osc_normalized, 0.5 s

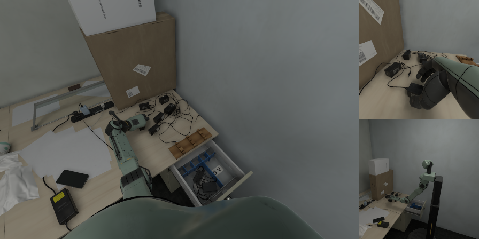R 770 -234 237, 53 -17 -83, -23 -97 6, 56, tips 20 18 149, 31 94 150, 8 93 150, -13 48 80. Base. Head -39 50. Camera 90 -48 1040, 49 -40 -77, -63 -78 0

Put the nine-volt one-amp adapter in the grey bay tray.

[0.040, -0.042, -0.214, 0.070, -0.018, -0.001, 0.03, 0.000, 0.000, 0.000, 0.000, 0.000, 0.000, 0.000, 0.000, 0.000, 0.000, 0.000, 0.000, 0.000, 0.000, 0.000, 0.000, 0.000]
